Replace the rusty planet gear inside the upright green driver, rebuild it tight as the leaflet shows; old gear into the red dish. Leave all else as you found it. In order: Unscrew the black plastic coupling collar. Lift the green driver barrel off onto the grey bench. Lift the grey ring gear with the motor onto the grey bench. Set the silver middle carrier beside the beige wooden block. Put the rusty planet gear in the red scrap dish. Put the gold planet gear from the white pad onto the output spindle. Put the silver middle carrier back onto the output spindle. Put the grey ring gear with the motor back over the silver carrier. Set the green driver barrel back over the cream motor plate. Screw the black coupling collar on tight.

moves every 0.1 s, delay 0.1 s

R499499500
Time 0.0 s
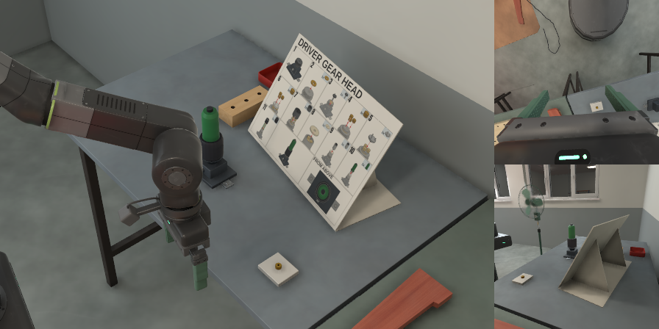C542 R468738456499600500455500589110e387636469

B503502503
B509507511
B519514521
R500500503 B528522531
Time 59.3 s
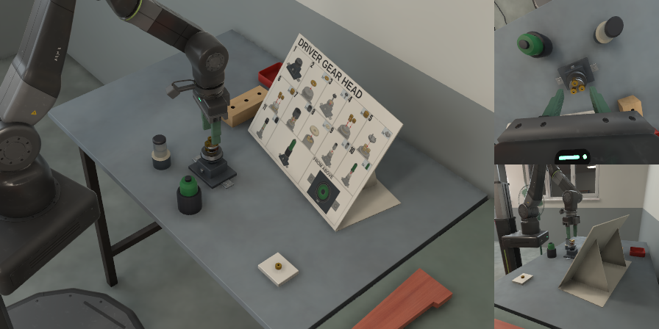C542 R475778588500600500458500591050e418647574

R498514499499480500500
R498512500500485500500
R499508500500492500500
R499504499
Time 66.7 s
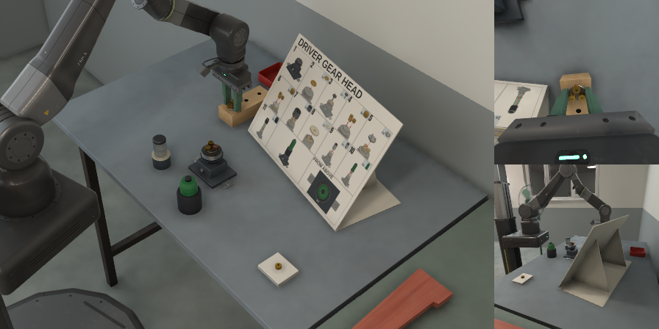C542 R488797642500600500437500578032e430674607

R499500499
hold
hold
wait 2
R499491500
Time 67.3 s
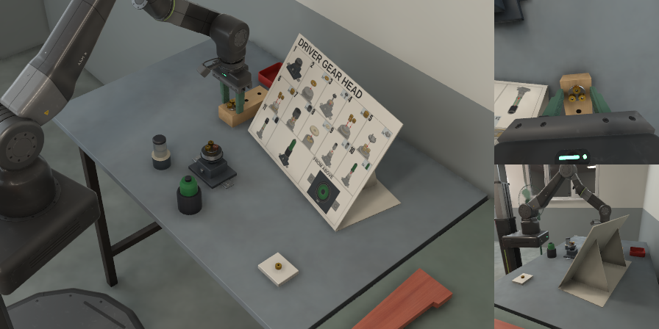C542 R488797642500600500437500578050e430674607

R499483498
R497478491
R495477481
R492475466
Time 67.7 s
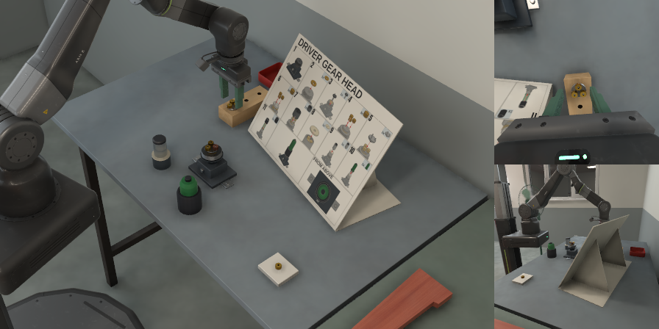C542 R487789638500600500437500578050e427668603

R489477453
R488481446
R487484443
R486487443
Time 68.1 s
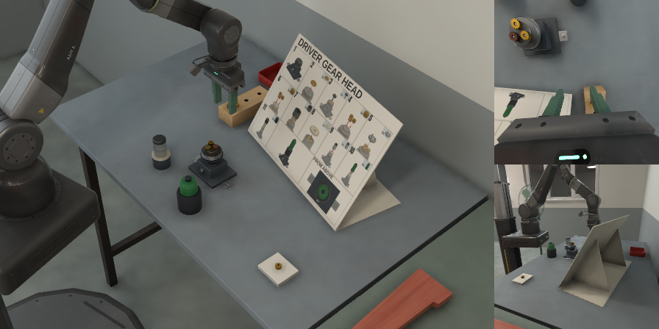C542 R482780616500600500437500578050e422655589

R486491443
R487496445
R488500450
R492505466
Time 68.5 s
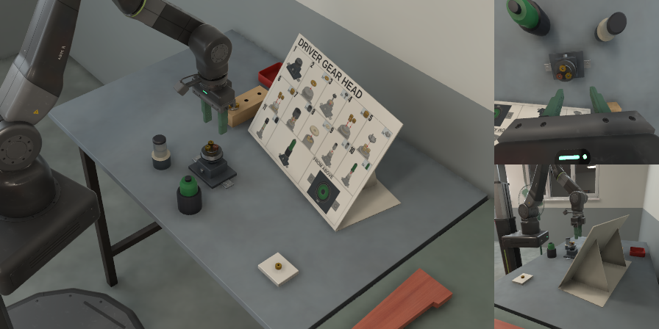C542 R476778593500600500437500578050e419648577

R495508481
R497506493
hold
R499499500
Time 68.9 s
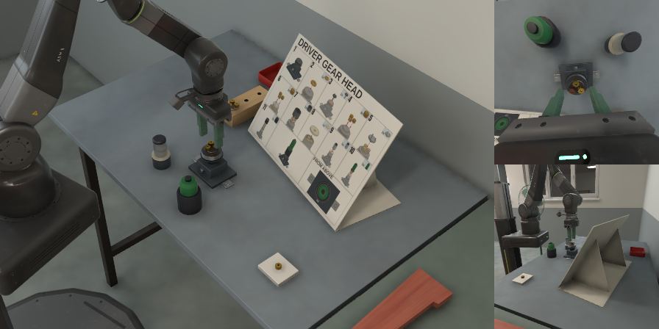C542 R475781588500600500437500578050e420648575

hold
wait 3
R500500499500506500496
R501501499500513500500
R502502499500521500500
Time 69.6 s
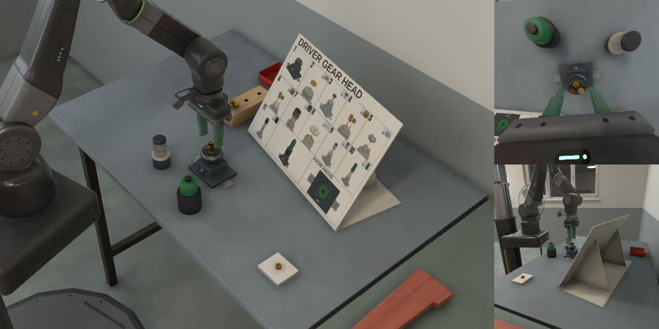C542 R475781588500600500442500582048e420649575

R502503498501528500500
R503503498501532500500
R503503498500533500500
R502503498500533500500
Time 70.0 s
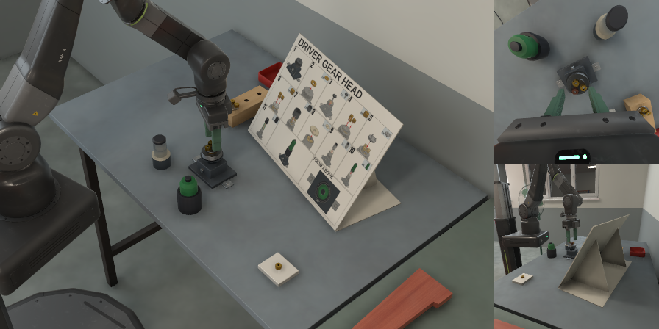C542 R477782588500600500475500597046e421649575

R502503498500533500500
R502503499500530500500
R501504499500525500500
R501505499500515500500
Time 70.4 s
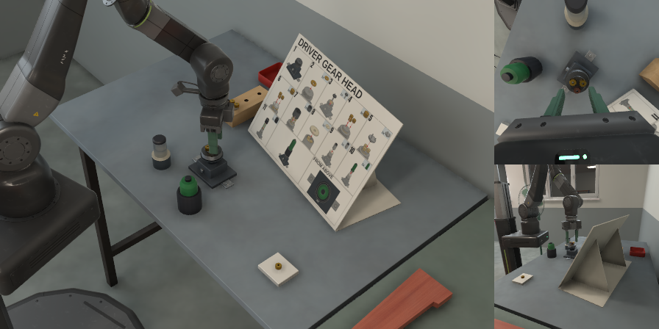C542 R478784587500600500527500596046e424651576

R500506499500506500500
R500505500
hold
hold
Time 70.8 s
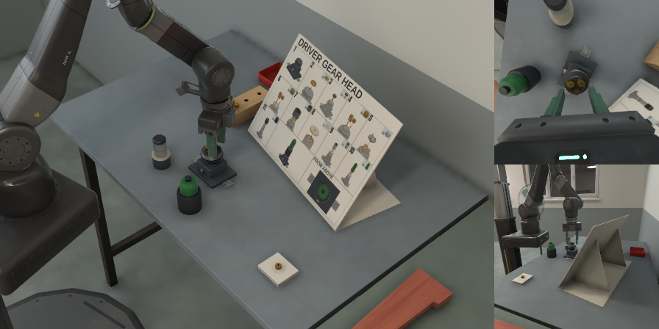C542 R479787587500600500536500593046e426652577

hold
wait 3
R499499499500500499460
R499499499500500499460
R499499500500500500460
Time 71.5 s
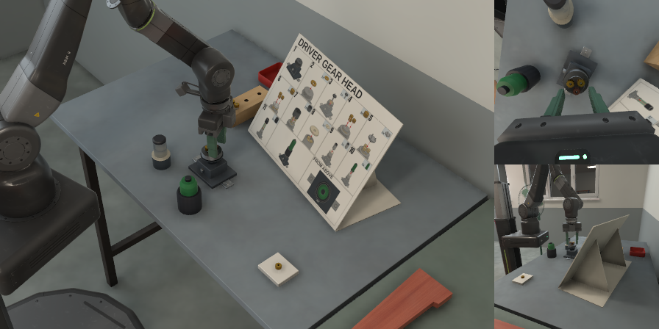C542 R479786587500600500536500593046e425652576

hold
R499499500500500500464
hold
hold
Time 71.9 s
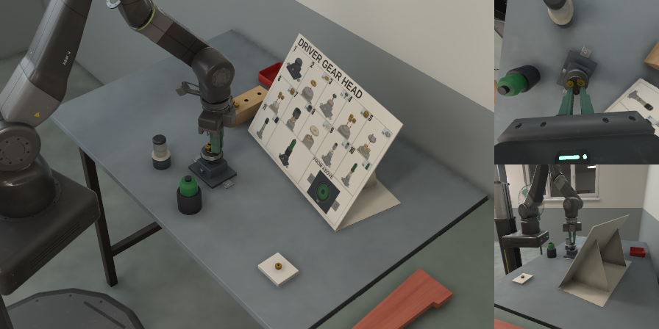C542 R479786587500600500536500593012e425652577

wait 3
R498494499
R499489501
R500486507500498499500
R502486516500495498500
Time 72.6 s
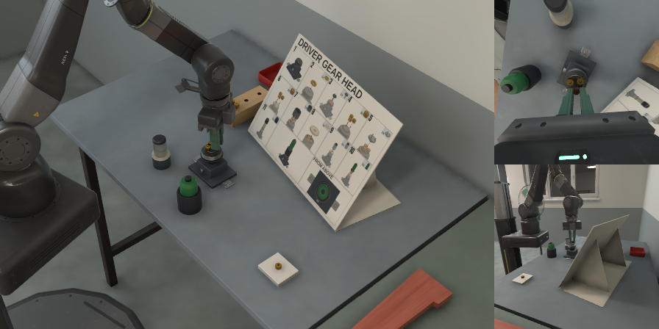C542 R479783588501600500535500594012e423651576

R505490531499490497500
R509494545499486496500
R512498554499484495500
R514500556500483494500
